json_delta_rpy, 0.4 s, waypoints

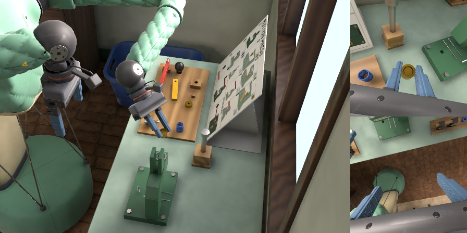R 504 -466 371, 0 0 -100, 0 -100 0, 110. L 685 -227 90, 60 -42 -68, -57 -82 -1, 26. Base. Camera 869 -1140 1122, -11 69 -72, 98 19 3

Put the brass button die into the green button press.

{"right": {"position": {"x": -0.1, "y": -0.1, "z": 0.3}, "rotation": {"roll": 0.0, "pitch": -0.1, "yaw": 0.0}}, "left": {"position": {"x": -4.6, "y": -115.4, "z": -21.2}, "rotation": {"roll": -1.7, "pitch": -1.8, "yaw": 14.3}, "grip": 0.01}}
